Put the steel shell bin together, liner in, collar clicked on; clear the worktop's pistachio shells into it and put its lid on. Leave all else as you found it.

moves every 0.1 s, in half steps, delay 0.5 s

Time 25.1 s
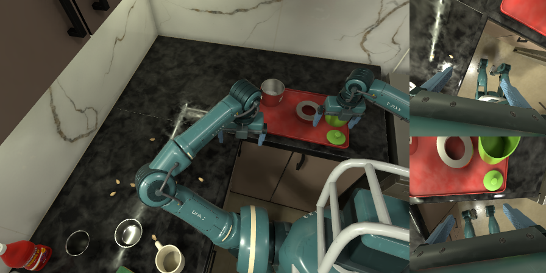C557 R604694380500600499599500487110e661650331 L519671354499600500599500487110e465634305

hold
R500496500 L500496500
R500486500e500486500 L500486500e500486500
R500472500e500472500 L500472500e500472500
R500462500e500462500 L500462500e500462500
R500454500e497458499 L500454500e502458499
R500452500e497458499 L500452500e502458499
R500458500e500460500 L500458500e500460500
R500460500e500460500 L500460500e500458500
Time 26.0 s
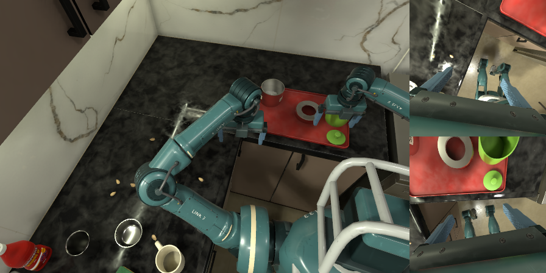C557 R604691380500600499599500487110e661649331 L519669354500600500599500487110e466633305

R500460500e500458500 L500460500e500458500
R500460500e500458500 L500460500e500460500
R500460500e500460500 L500460500e500460500
R500460500e500460500 L500460500e500460500
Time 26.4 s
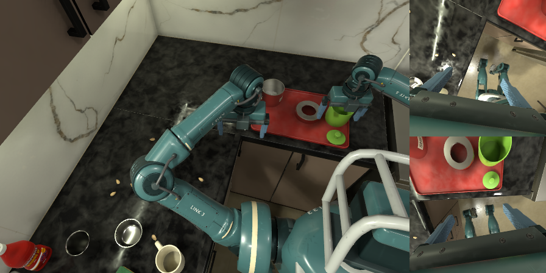C557 R604681380500600499599500487110e661640331 L519658354500600500599500487110e466624305

R500460500e500460500 L500460500e500460500
R500462500e500460500 L500462500e500460500
R500462500e500462500 L500462500e500460500
R500464500e503462501 L500464500e498462501
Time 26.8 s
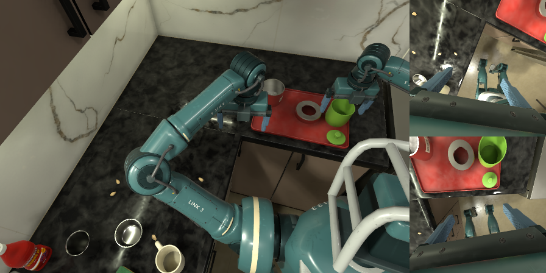C557 R604672380500600499599500487110e661631331 L519649354499600500599500487110e466614305

R500472500e504464500 L500472500e496464501
R500484500e503478501 L500486500e496478501
L500496500
hold
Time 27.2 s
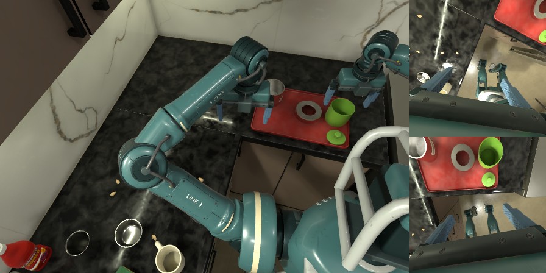C557 R604663380500600499599500487110e661622331 L519640354500600500599500487110e466605305

hold
hold
hold
R500500500 B504499504
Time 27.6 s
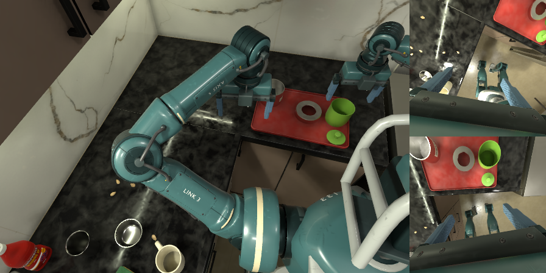C557 R604658380500600499599500487110e661615331 L519636354499600500599501487110e465598305

B514496514
B528492527
B542489540
B551487548
B554486552
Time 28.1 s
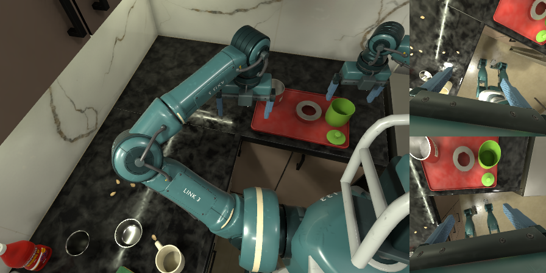C557 R604658380500600499599500487110e661615331 L519635354500600500599500487110e465598305

B551486550
B545488544
B535491534
B521494521
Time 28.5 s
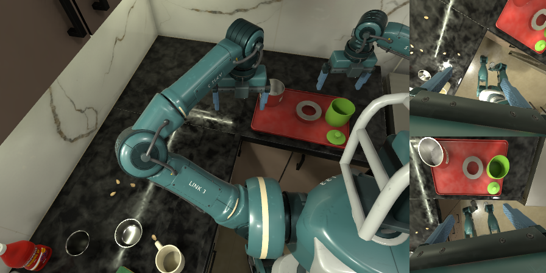C557 R599658396500600500600500497110e660615349 L516635361499600500600501497110e467598307

hold
hold
hold
hold
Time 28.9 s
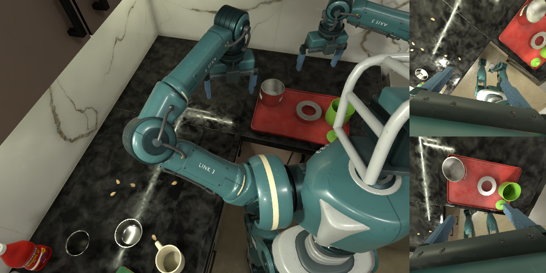C557 R587658420500600499599500511110e654615383 L511636374500600500599500512110e470598312

hold
hold
hold
E504503
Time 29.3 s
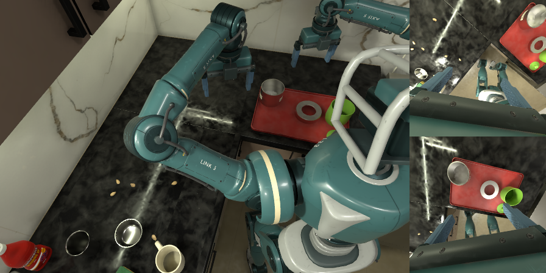C557 R585658423500600500599500514110e652615391 L509635375500600500599500514110e470598314

E524515
E555535
E586554
E602565
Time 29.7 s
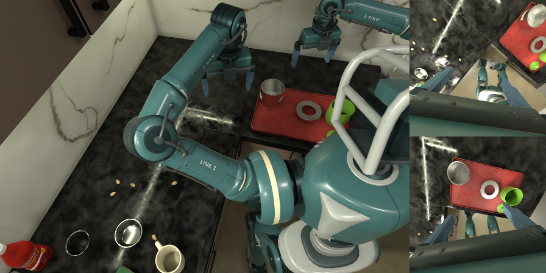C557 R585658423500600500599500514110e652615391 L509635375500600500599500514110e470598314

E599563
E575548
hold
hold
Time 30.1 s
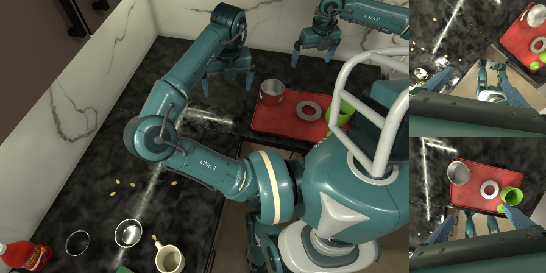C557 R585658423500600500599500514110e652615391 L509635375500600500599500514110e470598314

hold
hold
hold
hold
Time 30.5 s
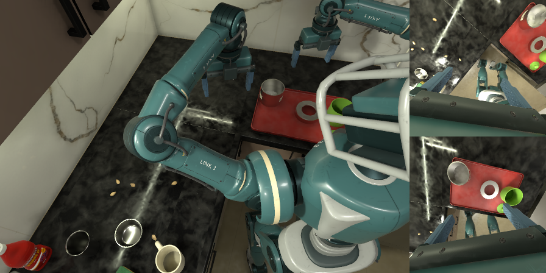C557 R585658423500600500599500514110e652615391 L509635375500600500599500514110e470598314

hold
R521518495
R543540491
R565558489
R575568485
R581570484
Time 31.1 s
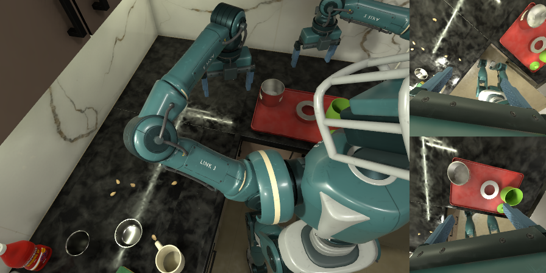C557 R585658423500600500599500514110e652615391 L509635375500600500599500514110e470598314

R582574482e580534477
R582574482500500500500e579534469
R584574483e574538467
R581570484
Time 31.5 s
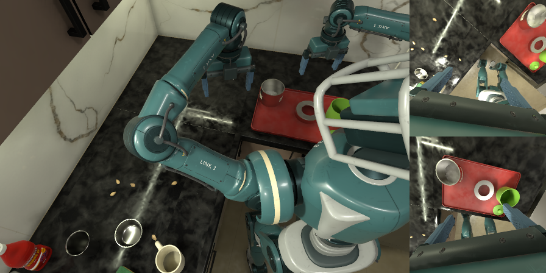C557 R596668421500600500599500514110e662619390 L509635375500600500599500514110e470598314

R574564485
R557550487
R539536491
R520518497
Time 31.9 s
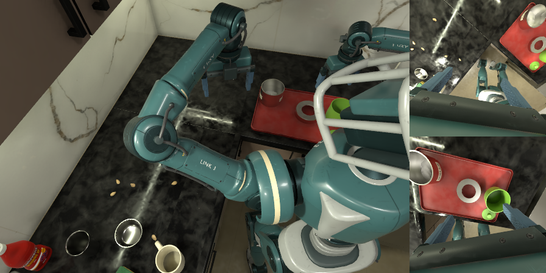C557 R614684417500600500599500514110e680627385 L509635375500600500599500514110e470598314

hold
hold
hold
R500530496
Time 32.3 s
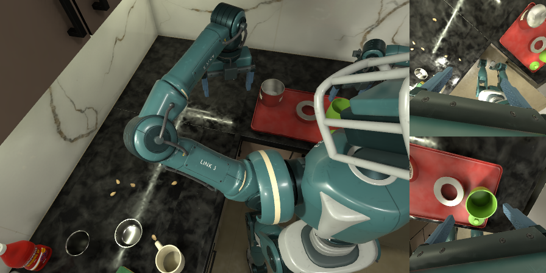C557 R629697414500600500599500514110e694635378 L509635375500600500599500514110e470598314

R497560492
R498562495
R498544499
R500522500
R500506500
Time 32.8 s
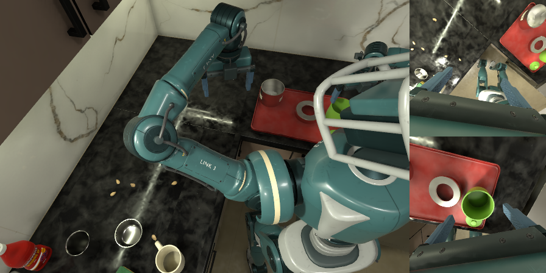C557 R630699413500600500599500514110e695636376 L509635375500600500599500514110e470598314

R500500500
hold
R500500500500500500494
hold
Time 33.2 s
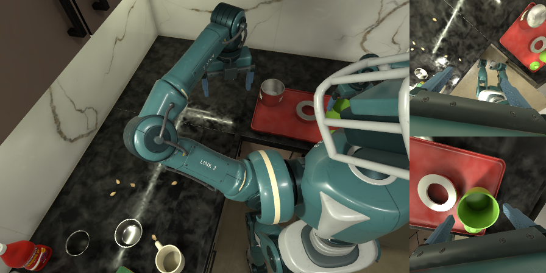C557 R630710412500600500599500514110e695641377 L509635375500600500599500514110e470598314

R500500500500500500494
R500500500500500500494
R500500500500500500494
R500500500500500500494
R500500500500500500494
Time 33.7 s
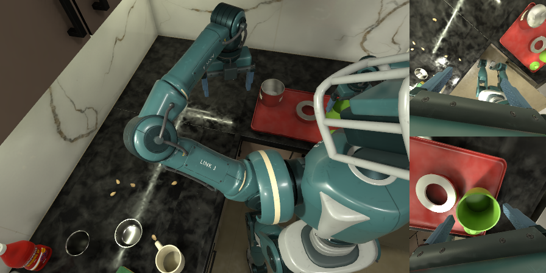C557 R630711412500600500599500514107e695641378 L509635375500600500599500514110e470598314

R500500500500500500494
hold
hold
hold
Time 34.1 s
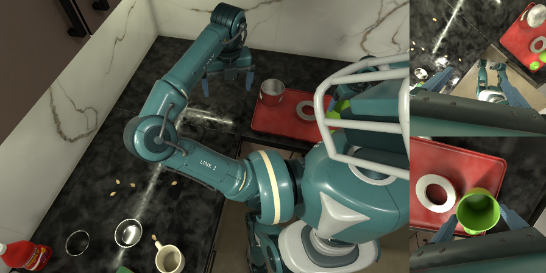C557 R630711412500600500599500514095e695641378 L509635375500600500599500514110e470598314

hold
R497468501500504500500e499480497
R491436504500508500500
R463424519500516500500
R434430535500526500500
R410448547500530500500
R397466554500530500500e401474559
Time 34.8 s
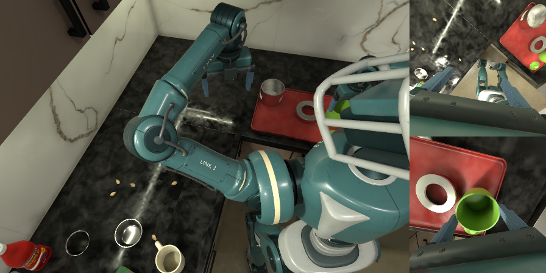C557 R630711412500600500599500514092e695641378 L509635375500600500599500514110e470598314

R391478558500528500500e391478553
R390480559502528501500e389484543
R393482557502530501500
R400484553502528501500
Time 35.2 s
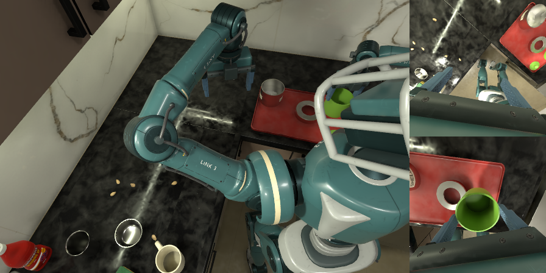C557 R622697416500600499600500501092e689634382 L509635375499600500599501514110e470598314

R420490544502522501500
R445494532502516501500
R473496517
R493498505502502501500
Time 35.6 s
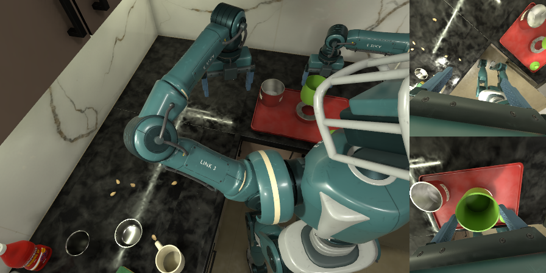C557 R598691429501600499598499478092e665629394 L509635375499600500599501514110e470598314

hold
hold
R475498514
R448498527
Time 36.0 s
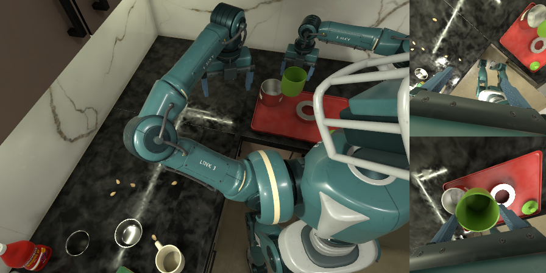C557 R580688438500600499592499462092e644630398 L509635375499600500599501514110e470598314

R437498530
R442502528
R463522519
R484544510
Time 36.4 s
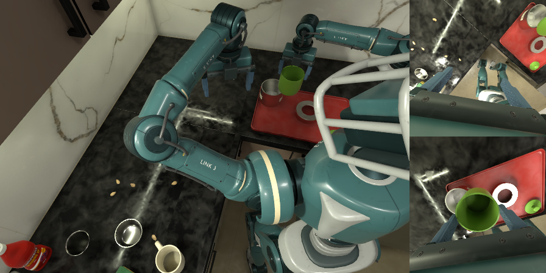C557 R579688439500600500592500461092e643630398 L509635375500600500599501514110e470598314

R495562506
R498570504
R500568500
R502558501
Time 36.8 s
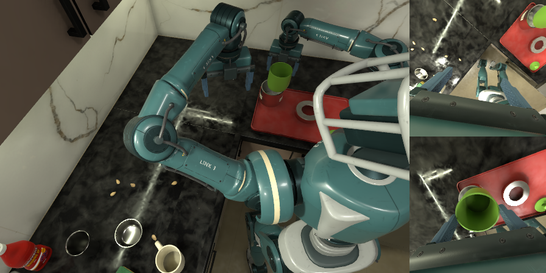C557 R567688445500600500592500461092e625633397 L509635375500600500599500514110e470598314

R500542500
R500526500
hold
R500502500
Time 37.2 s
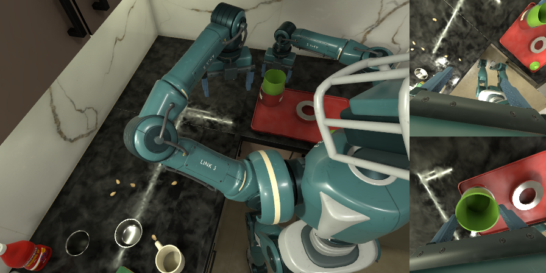C557 R564700446500600500592500461092e622640398 L509635375500600500599501514110e470598314

hold
hold
R500500500500500500514
hold
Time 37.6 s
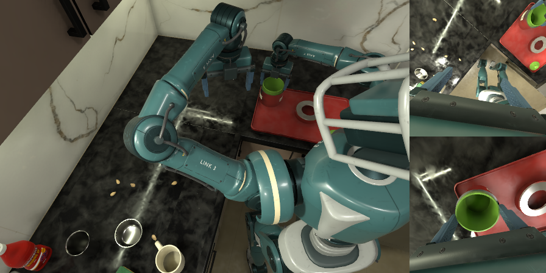C557 R564710446500600500592500461092e622646399 L509635375500600500599500514110e470598314

hold
R500496500
R500484500
R500474500
R500468500
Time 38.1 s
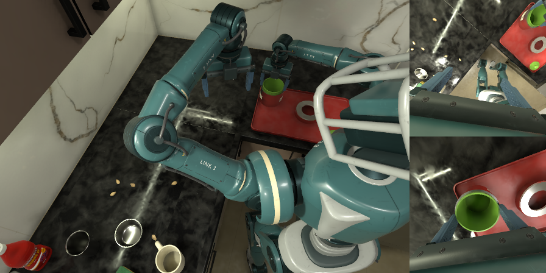C557 R564711446500600500592500461095e622646399 L509635375500600500599500514110e470598314

R500468500
R500480500
hold
hold
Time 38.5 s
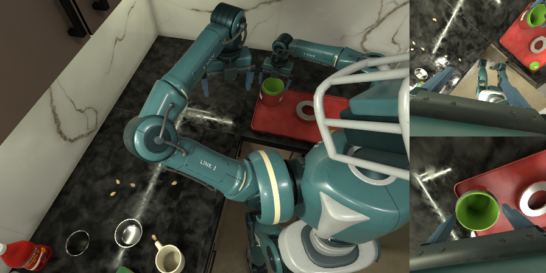C557 R564709446500600500592500461106e623645398 L509635375500600500599500514110e470598314

R523500483500504500460
R548500464500508500460e579472510
R571498451500512500460
R584502438500514500460
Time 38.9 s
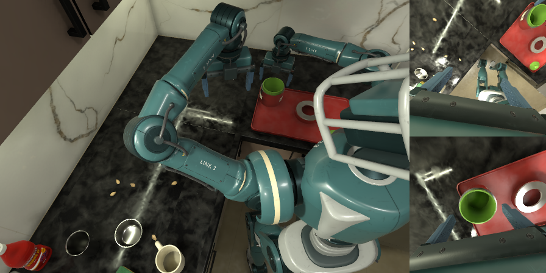C557 R564703446500600500592500461106e623642398 L509635375500600500599500514110e470598314

R589508434500516500460
R588518436497516501460
R580538443498516499460
R569554450498514499461
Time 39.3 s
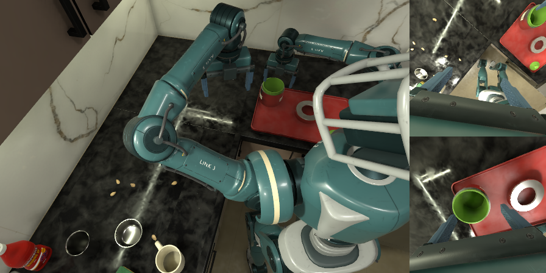C557 R570703442500600500591500458095e631639399 L509636375500600500599500514110e470598314

R548552464498512499500
R530540477500508500500
R515522490500504500500
hold
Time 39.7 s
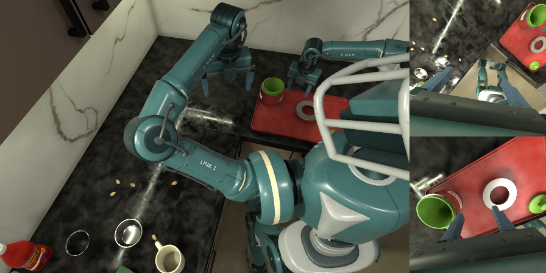C557 R589705428500600500585500448059e656634397 L509635375500600500599500514110e470598314

hold
hold
R503530506e494506503
R508558511
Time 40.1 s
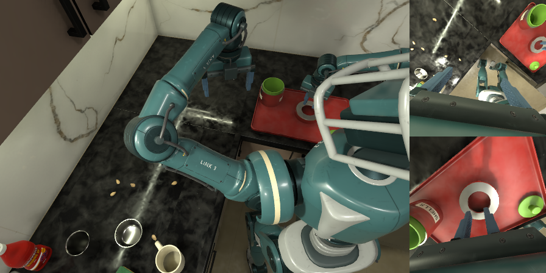C557 R600715420500600500580500440023e668638395 L509635375500600500599500514110e470598314

R507558508
R503542504
R500522500
hold
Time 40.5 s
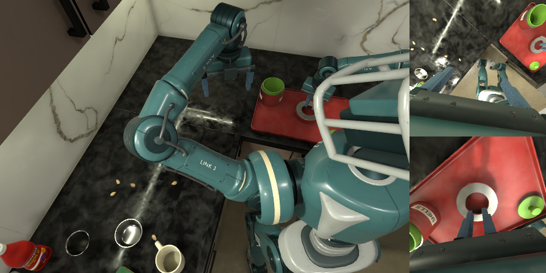C557 R601717420500600500580500440020e668638395 L509635375500600500599500514110e470598314

R500500500
hold
R500500500500500500532
hold
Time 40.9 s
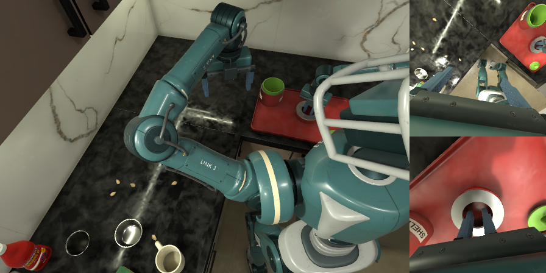C557 R602728421500600500580500440020e667643396 L509635375500600500599500514110e470598314

R500502500
hold
R500500500
hold
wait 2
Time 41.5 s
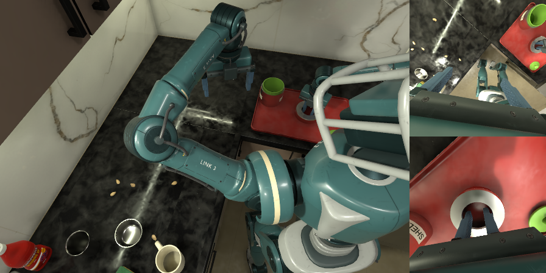C557 R602728421500600500580500440031e667643396 L509635375500600500599500514110e470598314

hold
hold
hold
R499466502
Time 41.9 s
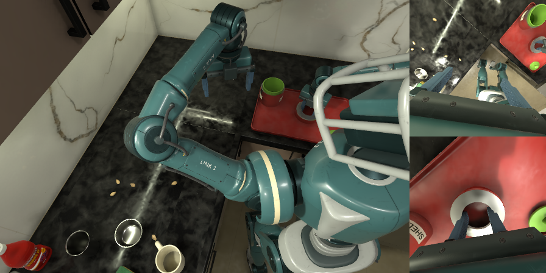C557 R602729421500600500580500440043e667643396 L509635375500600500599500514110e470598314

R495428504500498500500
R476404515500496500500
R457398527500494500500
R435410542500494500500
R421432551500494500500
R429468544
R448494534500496500500
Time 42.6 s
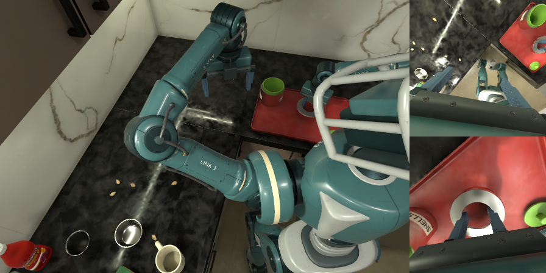C557 R601721422500600500580500440044e668640395 L509635375500600500599500514110e470598314

R475504518
R493502505
Re498492499
hold
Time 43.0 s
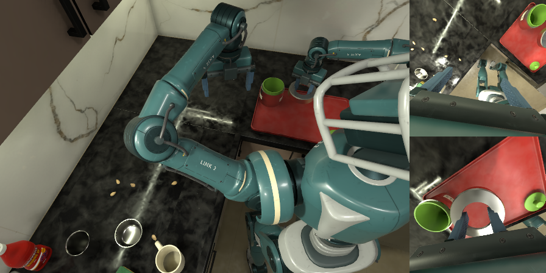C557 R588702430500600500583500444044e655633397 L509635375499600500599501514110e471598314

hold
hold
R478500516
R455500530
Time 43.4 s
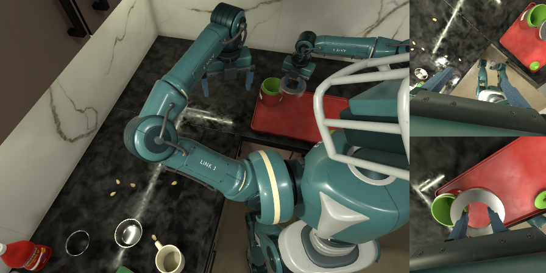C557 R581701435500600500584500446044e646635399 L509635375499600500599501514110e471598314

R441500539
R439502543
R451508533
R466516523
